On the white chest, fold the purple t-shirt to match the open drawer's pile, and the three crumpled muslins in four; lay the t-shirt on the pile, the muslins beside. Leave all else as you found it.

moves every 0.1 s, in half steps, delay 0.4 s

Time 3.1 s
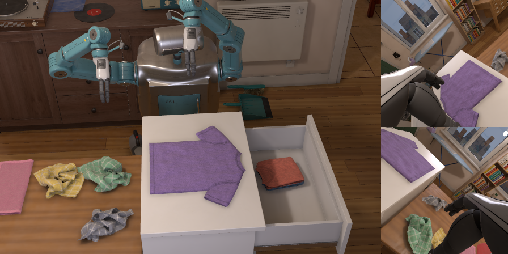C541 R414814674500600500504500400096t515488623i521606624m504606625e359811718 L497774659500600500496500600096t515512623i521394624m504394625e540778708

hold
R499496502 L499496502
R500484504e503494488 L500484504e498486505
R500470504e505484483 L499468506e495472511
R500458504498500499500e508472488 L499456506498500499500e492460514
R500450504e509464491 L500448504e482458516
R499442502e514458489 L499440502e467456520
R500444500e512456492 L500444500e469456521
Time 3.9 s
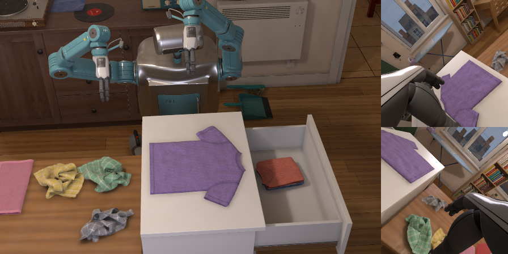C541 R413813675500600500504500400096t515488623i521606624m504606625e359811717 L497772660500600500496500600096t515512623i521394624m504394625e539777709

R500448500e510456498 L500450500e474458519
R501454498e507458503 L501454498e480460515
R501454498e506458505 L499454497e477460516
R501458498e504458506 L499456497e480460515
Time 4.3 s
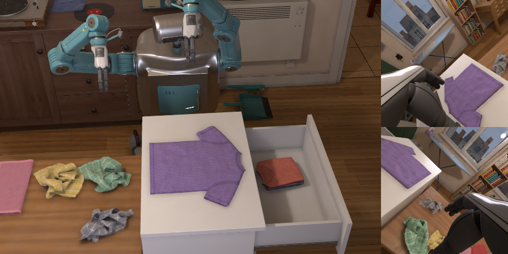C541 R414802676500600499504499400096t515488623i521606624m504606625e361803714 L497761661500600499496501600096t515512623i521394624m504394625e535768713

R500454500e506456507 L498454499e467458525
R499456497e506458507 L499456497e458458530
R499458497e504460506 L499456497e460458530
R499460497e504460506 L500458496e474458524
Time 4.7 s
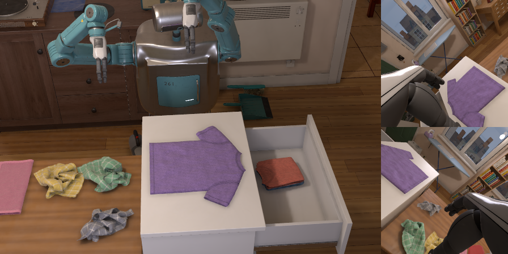C541 R414790676500600499504499400096t515488623i521606624m504606625e363794714 L497750661500600499496501600096t515512623i521394624m504394625e529759716

R502464496e503460508 L501464494e490460513
R502474496502500501500e501468507 L502474495e502468501
R500490496 L501486498e503484497
Le501498498
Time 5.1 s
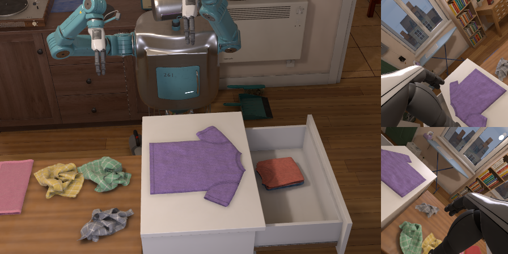C541 R413781675500600499504499400096t515488623i521606624m504606625e364785716 L497740661500600499496501600096t515512623i521394624m504394625e522750722

hold
hold
L501498503
hold
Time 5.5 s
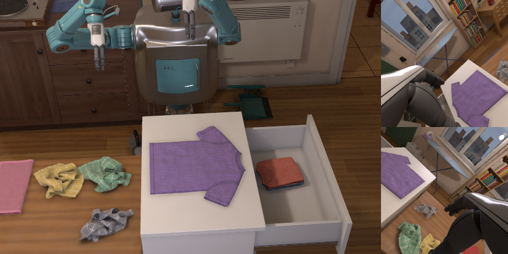C541 R414777675500600500504500400096t515488623i521606624m504606625e364779717 L498736660500600500496500600096t515512623i521394624m504394625e521743723

B502500500
B511501500
B525503500
B540506500
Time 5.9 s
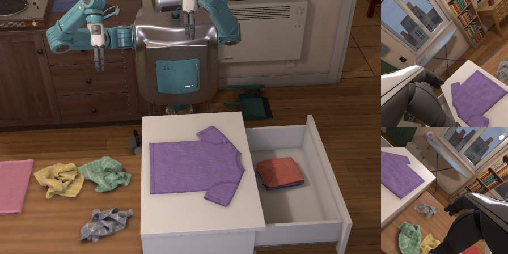C541 R414777675500600500504500400096t515488623i521606624m504606625e364779717 L497736660501600499496501600096t515512623i521394624m504394625e521743723

B551507500
B556507500
B554507500
B547506500
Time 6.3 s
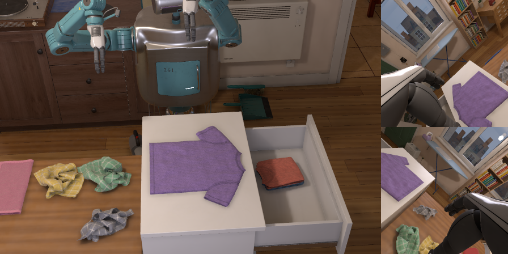C541 R414776671500600500504500400096t515488623i521606624m504606625e365779712 L498735656501600499496501600096t515512623i521394624m504394625e522743718

B536505500
B521503500
hold
hold
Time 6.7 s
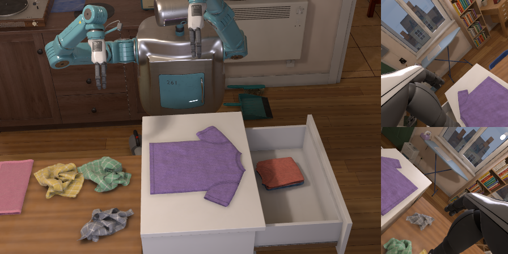C541 R419777643500600500504500400096t515488623i521606624m504606625e369779689 L503736629501600500496500600096t515512623i521394624m504394625e526743695

hold
R501500498
hold
hold
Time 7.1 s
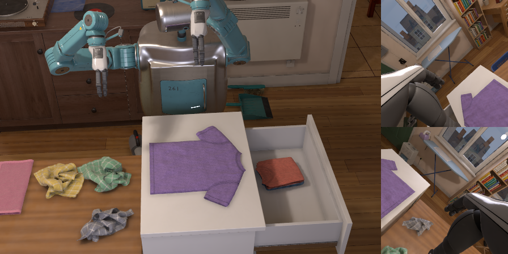C541 R420777636500600500504500400096t515488623i521606624m504606625e371779678 L504736621500600500496500600096t515512623i521394624m504394625e528743684

hold
hold
hold
R505504498t500504501i500496501m500496500 L508496501497500503500t500496501i500504501m500504500e552504473
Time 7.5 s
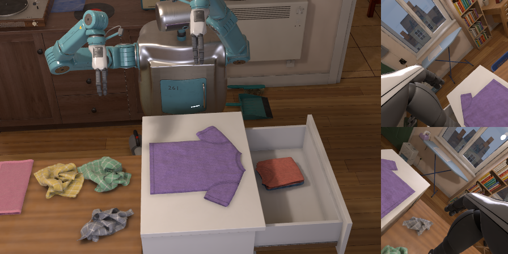C541 R420777636500600500504500400096t515488623i521606624m504606625e371779679 L504736622501600500496501600096t515512623i521394624m504394625e528743685

R509510500t500510501i500490501m500490500 L517510505499500502500t500490501i500510501m500510500e589510457
R516514498t500510501i500488501m500488500e498498504 L531532505t500490501i500512501m500512500e599514459
R524522495t500513500i500488500m500488500e497494507 L544542509503500499500t500488500i500512500m500512500e609518466
R528530495t500512500i500489500m500488500e499492506 L556548516t500488500i500511500m500512500e622522476
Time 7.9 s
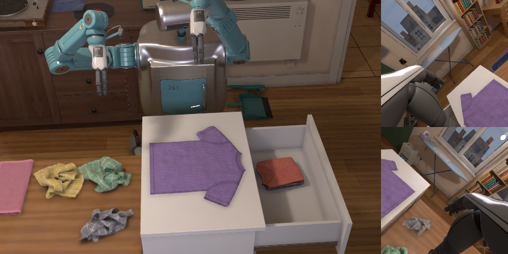C541 R420777636500600500504500400096t515488623i521606624m504606625e371779679 L504736622501600499496501600096t515512623i521394624m504394625e528743685

R535534496t500512500i500489500m500488500e500494504 L567554521t500488500i500511500m500512500e622522491
R536534494t500513500i500489500m500488500e501492503 L568556519t500487500i500511500m500512500e610518508
R536534494t500512500i500489500m500488500e504492500 L564552518t500488500i500511500m500512500e601518519
R533534495t500505500i500497500m500499500e506496492 L564550520t500496500i500503500m500501500e593516528
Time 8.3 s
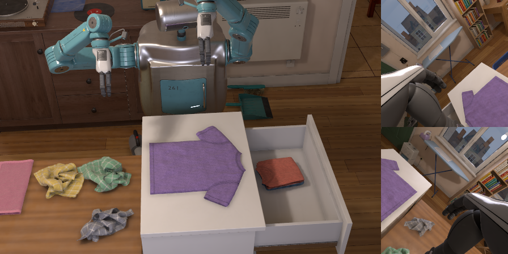C541 R424781636500600500504500400074t515502624i521591626m504592625e371779679 L511742624501600498495502600075t515498624i521409626m504408625e548746677

R535534496t501516498i500490499m500495499 L564552520t501484498i500510499m500505499e585520529
R536536494t500501500i500498500m500497500 L566552519t500499500i500502500m500503500e579530524
R534536493t500506499i500493499m500495499 L565552516t500494499i500507499m500505499e572536521
R534536493t499495500i500502500m500499500 L565552516502500501500t499504500i500498500m500501500
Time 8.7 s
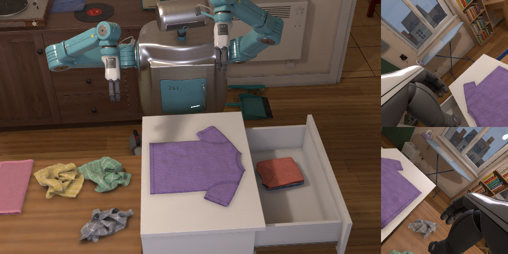C541 R432788634500600500504500400046t515517624i521577626m504577625e371777680 L525753627500600499495501600046t515484624i521423626m504423625e572750677

R533534495t500497500 L564552518
R535534496 L566552519t500503501
R536534494 L564550518
R536534494 L564552518
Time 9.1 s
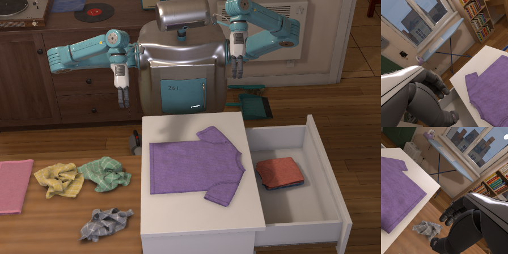C541 R439796633500600500504500400035t515523624i521571625m504574625e373778676 L539764631500600499495501600035t516478624i521429625m504426625e590757683

R534534493 L564552518
R533534495 L567552517503500499500
R533536495 L565550516
R536534494 L564552518
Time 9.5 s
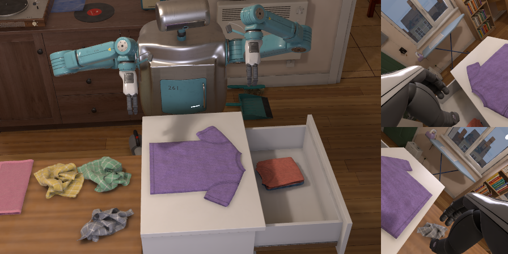C541 R446803632500600500504500400040t515520624i521574625m504575625e377779672 L553775635500600499495501600040t515481625i521426625m504426625e603767689

R536534494 L564552518
R533532495 L563550517
R526528496e517502486 L551540514
R519520497 L535528509
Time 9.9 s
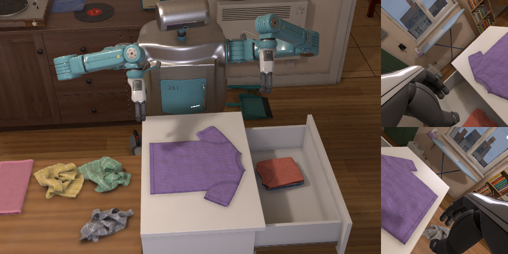C541 R452809631500600500504500400040t515520624i521574625m504575625e381780667 L565785638500600500495500600040t515481625i521426625m504426625e614777697

L517514505
R503502499
hold
hold
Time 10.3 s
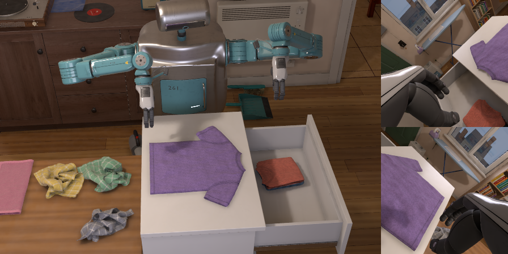C541 R460817630500600500504500400040t515520624i521574625m504575625e386782662 L578796642500600500495500600040t515481625i521426625m504426625e620787707

R500502500 L498500499t500498499
R500504500t500504500i500496500m500496500 L487506501500498500500
R500508500 L469516501500494500500t500490499i500505500m500502500e498492495
R500514500i500496500m500496500 L448528503500488500500t500499500i500502500e495486487
R500518500t500503500i500496500m500496500 L434536506500484500500t500494500i500504500m500502500
R501522498t500503500i500496500m500496500 L428540505500482500500t500503500i500500501m500502500
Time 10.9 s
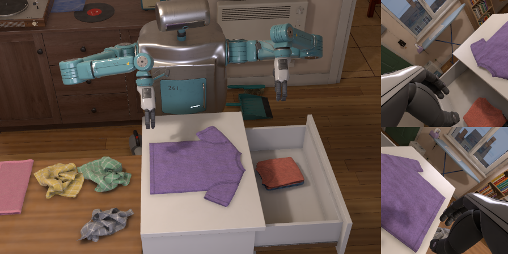C541 R460817630500600500504500400040t515520624i521574625m504575625e387782662 L580797642500600500495500600039t515480625i521426625m504426625e621789709

R503522499 L428542505500482500500i500500501
R503524499t500502500m500499500 L430544504500482500500i500499500
R503524499t501513497i500492498m500496499 L432544505499482502500
R502526501t499500500i500499500m500500501 L432546505499482502500
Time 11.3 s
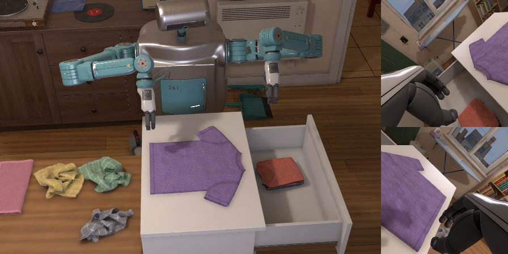C541 R460820630500600500504500400031t515524624i521569625m504570625e387783662 L570802643501600500488500599032t515475624i521429625m504427625e620786706

R502526501t500509498i500494498m500497499 L432546505500482500500t500501501
R501526498t499495502i500504501m500502501 L434548506502482501500e448474435
R501528498i500504501 L434548506502482501500
R502528501 L437550505499484502500e436474441
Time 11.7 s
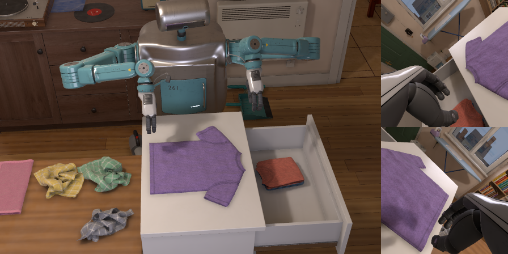C541 R461825629500600500504500400022t516528624i521565625m504566625e387785661 L555811644501600500475500597033t515477624i521429626m504429625e614782695

R502530501 L437552505499486502500e432472446
R503530499 L438552505500486500500e422466450
R501532498 L438552505500486500500e420476449
R500534500 L439554504499488502500e420496449
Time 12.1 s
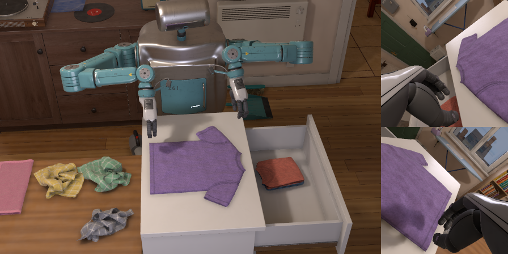C541 R461830629500600500504500400021t515530624i521565625m504566625e387788660 L541821645501600500462500593034t515478625i521429625m504429625e604777681

R500532500 L444556503499488502500
R503528499 L455548504500490500500
R502520501 L468534503500494500500
R502510501 L483518503
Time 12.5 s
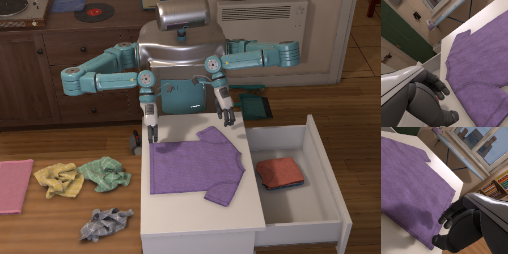C541 R462837629500600500504500400024t515528625i521567625m504567626e387792659 L528832646501600500453500588034t515478625i521429625m504429625e588772670

R500504500
L500500500
hold
L500500500500498500500
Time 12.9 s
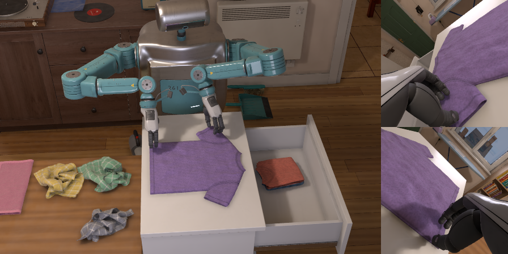C541 R462842629500600500504500400024t515528625i521567625m504567626e387795659 L519842647501600500447500585034t515478625i521429625m504429625e574775661

L500500500
hold
R500502500 L500502500
R500506500 L500506500
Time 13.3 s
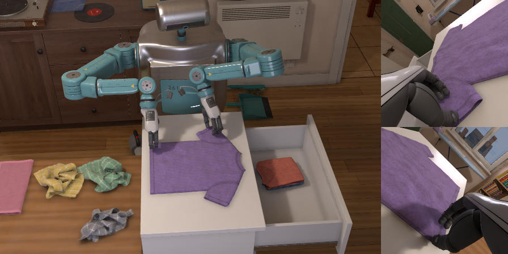C541 R462843629500600500504500400024t515528625i521567625m504567626e387795659 L518843647500600500447500585034t515478625i521429625m504429625e573775660

R500512500 L500510500
R500512500 L500512500
R500512500 L500512500
R500512500 L500512500
R500510500 L500510500
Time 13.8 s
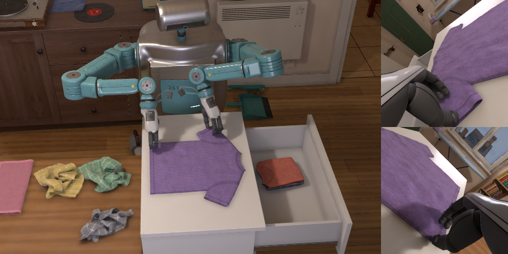C541 R462844629500600500504500400024t515528625i521567625m504567626e387796659 L518844647500600500446500584034t515478625i521429625m504429625e573775660

hold
hold
Rt500504500i500498500m500497500 L503504497t500496500i500503500m500502501
R500504496t500506500i500496500m500495500 L504504495t500494500i500505500m500504501
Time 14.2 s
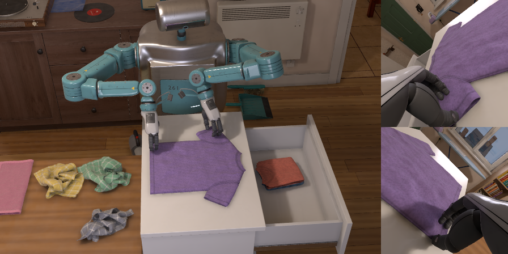C541 R462846629500600500504500400024t515528625i521567625m504567625e387797658 L518846647500600500446500584034t515478625i521429625m504429625e572777659

R501504494t500506500i500496500 L504504495i500505500m500504500
R501504494t500506500i500496500m500495500 L504504495t500494500i500505500m500505500
R500504496t500505499i500496500m500496500 L505504494t500494500i500506500m500505500
R500504496t500505499i500496500m500496500e500494500 Li500506500m500505500
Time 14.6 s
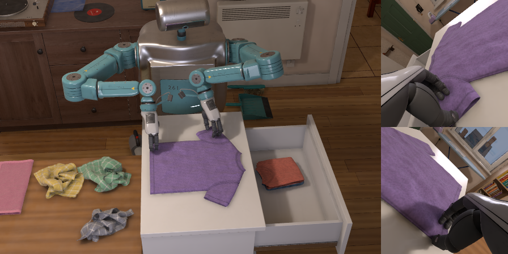C541 R462846629500600499504499400024t515528625i521566625m504567625e387797658 L517846647500600500446500584034t515478625i521428625m504429625e573777659

Rt500505499i500496500m500496500 L502506495t500494500i500506500m500505500
R501504498t500503500i500496500m500496500 L505504494t501494500i500506500m500505500
Rt500503500i500496500m500496500 L505504494t501494500i500506500m500505500
Rt500503500i500496500m500496500 L504506495t501494500i500506500m500505500
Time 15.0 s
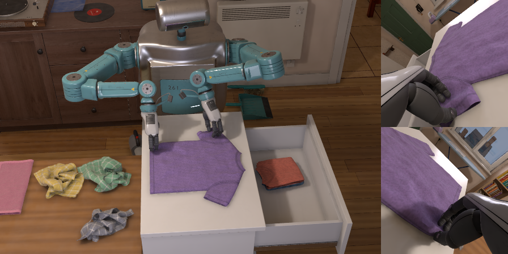C541 R462846628500600500504500400011t515534625i521561625m504561625e387797658 L518846646500600500446500584023t515472625i521434626m504434625e574777660

Rt500504500i500496500m500496500 L503506497t500494500i500507500m500505500
Rt500505500i500495500m500496500 L503506497t500493499i500507499m500505500
Rt500506500i500494500m500496501 Lt500492499i500508498m500505500
Rt500504500i500493499m500495500 L501506498t500496499m500506500
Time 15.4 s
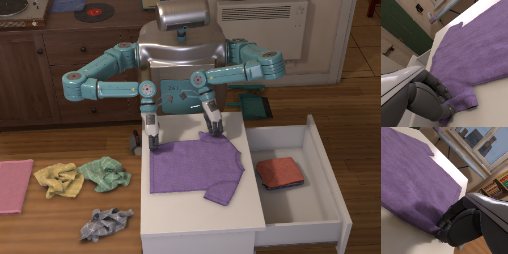C541 R462846627500600500504500400002t515539624i521556625m504556625e387796658 L519846645500600500446500584010t515466625i521441626m504441625e575777660

Rt500504499i500497499m500496500 Li500503499m500506499
Rt502519494i499488496m500494497 Lt500494498i499503499m500502499
Rt504532486i497480491m501491494 Lt502480493i498512495m500505496
Rt505541478i496473486m501488492 Lt504467486i497520491m501509494
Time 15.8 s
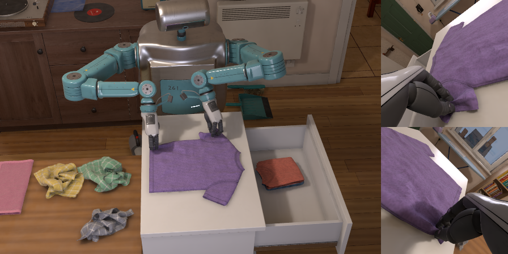C541 R462846627500600499504499400000t515539626i521553626m504552626e387796658 L519846644500600500446500584001t515463626i521447626m504446626e575778660

Ri496475487 Lt505459479i497526487m501512493
Rt506540479m500487493
hold
Ri496475487
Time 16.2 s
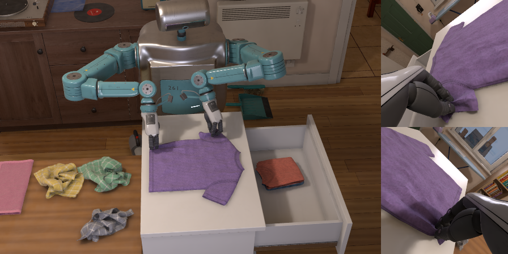C541 R462846627500600500504500400000t514540626i522551626m504550626e387796658 L519846644500600500446500584000t515463626i521448626m504449626e575778660

hold
hold
hold
R499502497502500501500 L502496496502504501500
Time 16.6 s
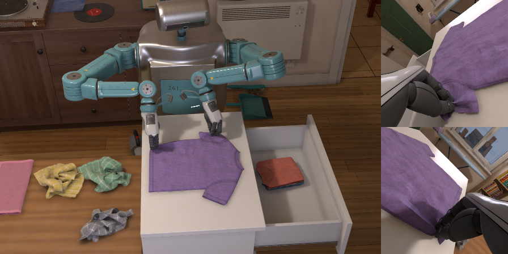C541 R462846627500600500504500400000t514541625i522550625m505551626e387796658 L519846644500600500446500584000t515462625i522450626m507449625e575778660

R499496497504500500500 L503486493504506502500
R500490496506500501500 L503474488505508502500
R501484494506500501500 L500464485505510502500e525480518
R501482494506500501500 L502462481506512505500e523480521
R500482491509500500500 L501464478506514505500e527488518
R500484491509500500500 L502468477507514503500
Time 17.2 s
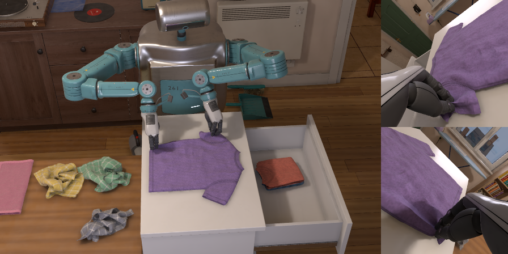C541 R462846627500600501505501400000t514541625i522549625m505551626e387796658 L519845644500600501448499586000t515462625i522450626m507449625e576777661

R500484491509500500500 L501472474507514503500
R500486489508500501500 L501476472507514503500
R501486487508500501500 L501478468507516503500
R502488486509500500500 L500480465508518501500
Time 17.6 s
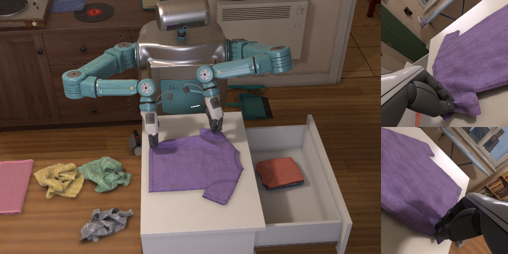C541 R462842626500600507505507400000t514541625i522549625m506551626e388794658 L520837640497600506456493589000t515462625i522450626m507449625e582774665

R501488483509500500500 L499482462507518503500
R502490481506500501500 L500484461507516503500
R502490481506500501500 L501486459507516503500
R500492485506500501500 L500490465505514502500
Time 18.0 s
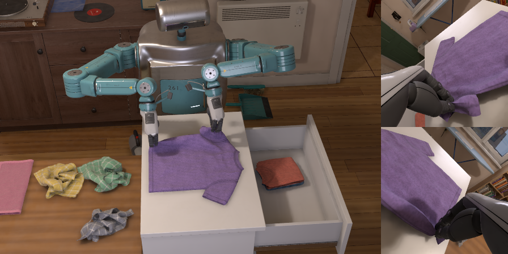C541 R462839624499599514505514401000t514541625i522549625m506551626e389792658 L520831634496599513467487594000t515461625i522450626m507449625e585774666

R499494488504500500500 L499494473504510502500
L499498487
hold
hold
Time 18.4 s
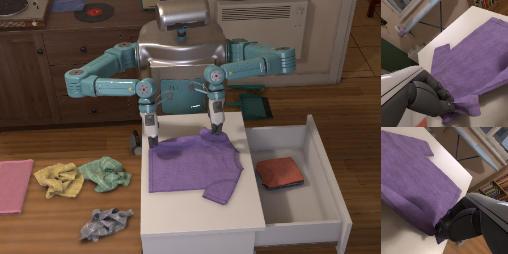C541 R462837620499598519504519402000t514541625i522549625m506551626e391792657 L520828626496598519479481596000t515461625i522450626m507449625e586776666

L500500500500500500500
hold
R500500496502500501500 L500500496502502501500
R501500494504500500500 L501502487504506500500
R500502489508500501500 L502504477507512499500
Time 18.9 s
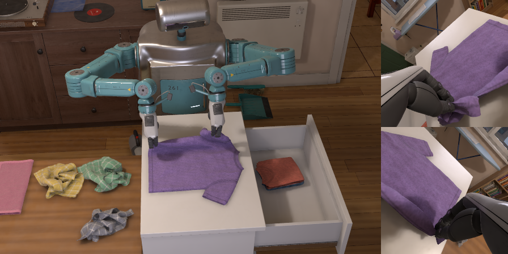C541 R462836619499598520505520402000t514541625i522549625m506551626e392791656 L520827623496598520482479596000t515461625i522450626m507449625e585777666

R500504485511500500500 L501508468511518500500
R502504481513500501500 L500510465513522501500
R501506483513500501500 L501514463513524501500e482514486
R500506485511500500500 L500516465511522500500e483508488
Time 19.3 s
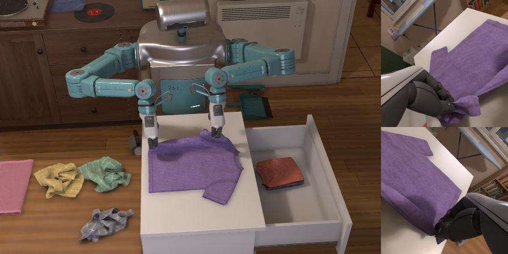C541 R462836618499597522504522403000t514541625i522549625m506551626e392791656 L520828622497597523485477596000t515461625i522450626m507449625e585777665

R499508487512500499500 L501516468511522500500e481516485
R501508487513500501500 L500516471511522500500e481518485
R501510487513500501500 L501520474512520499500
R500510489511500500500 L502522475512520499500
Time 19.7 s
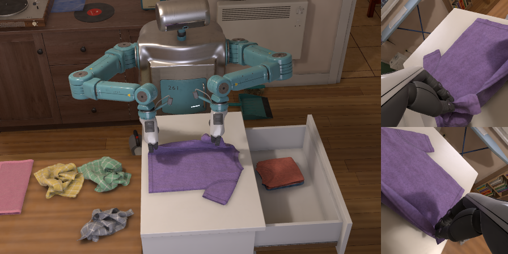C541 R462837615498595531504531405000t514541625i522549625m506551626e395792654 L520830614501595531500469595000t515461625i522450626m507449625e582780663

R500512491511500500500 L501526478512518499500
R501514492513500501500 L500528480510518498500
R501518492513500501500 L500532480511518496500
R499516493511500500500 L501530483511516496500
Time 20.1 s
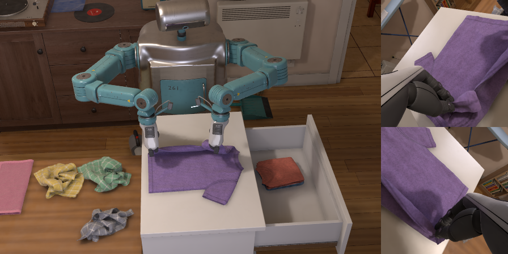C541 R463839612498592539504539408000t514541625i522549625m506551626e398793653 L521834609507592539514461591000t515461625i522450626m507449625e578783659

R500512496506500501500 L500526489508512497500
R501508498504500500500 L501516494504508500500
hold
hold
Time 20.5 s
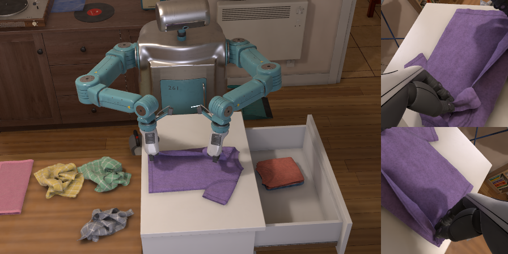C541 R463842611498588547504547412000t514541625i522549625m506551626e402795651 L521840605514588545525453584000t515461625i522450626m507449625e572788656

hold
Rt505535482i497479489m499489493 L499500497t504465482i497521489m498511494
R499498497t503516492i499497498m499500497 L500500496t502484492i499504497m498501497
R500498496t502493498i499512500m500512499 L500500496t501506498i499488500m497488500
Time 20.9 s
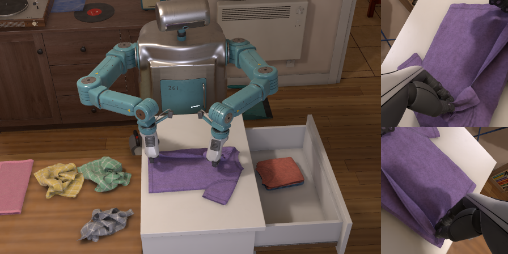C541 R463843611498587550504550413000t514541625i522549625m506551626e403796650 L521842604517587547529450582000t515461625i522450626m507449625e569790655

R501498494t503484500i500518501m502514500 L498498495t500515499i499482500m498484500
R501498494t503481501i499518500m501515501 L498498495t501518500i499481499m498483500
R501498494t501487501i500511500m500508501 L498498495t500512501i500488500m499491501
R501498492t500496500i500503500m500503500 L499498493t500504500i500496500m499497500
R500498489 L498498490i500501500
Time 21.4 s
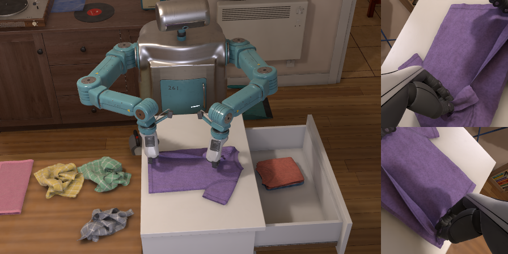C541 R463843610498587550504550413000t513542624i521552625m503555624e403796650 L521842603516587547529450582000t514461624i522447625m506445624e568790654

R499498487t500501500m500499500 L495498487t500499500i500502500m500501500
R500498485 L494498484
R502498481 L493498482
R501498478 L494498480
